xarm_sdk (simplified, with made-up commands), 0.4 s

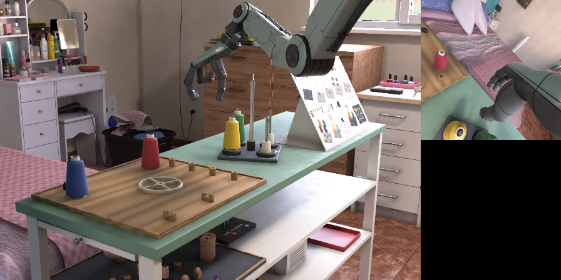R 696 -264 188, -3 0 -100, 96 29 -3, 58, tips 20 17 149, 30 95 150, 8 95 150, -13 49 79. Base. Camera -245 1083 464, 55 -80 -25, -82 -57 1
arm.set_servo_cartesian([695.6, -264.0, 188.2, -178.5, -0.6, 107.1])
arm.set_gripper_position(431)
arm.move_thumb(19.8, 17.2, 148.9)
arm.move_index(30.4, 94.8, 150.4)
arm.move_middle(8.4, 94.6, 150.2)
arm.move_ring(-13.3, 48.6, 79.3)
base.move(0.0, 0.0, 0.0)

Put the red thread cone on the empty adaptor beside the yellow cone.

arm.set_servo_cartesian([708.9, -166.2, 189.7, -179.1, -0.2, 98.5])
arm.set_gripper_position(435)
arm.move_thumb(19.9, 17.3, 148.9)
arm.move_index(30.4, 95.0, 150.4)
arm.move_middle(8.3, 94.5, 150.2)
arm.move_ring(-13.3, 48.1, 79.2)
